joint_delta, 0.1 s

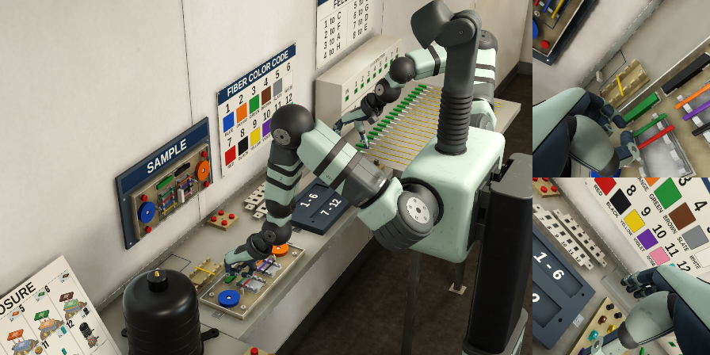R joints 160 63 30 135 58 10 -29, 428 -290 178, 0 1 -100, 100 0 0, 81, tips 13 -10 103, 18 89 104, 3 90 105, -11 90 102. L joints 131 6 5 127 15 34 13, 468 232 34, 3 1 -100, -98 -22 -4, 1, tips 15 -30 90, 15 -49 92, 5 -37 62, -9 -34 55. Torso joints 793. Base. Camera -364 1410 1194, 46 -72 -52, -85 -52 -2

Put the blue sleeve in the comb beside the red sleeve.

R499499500499499500500500 L483463522434616403701499t500500500i500500500m500500501r500500500 B500500500
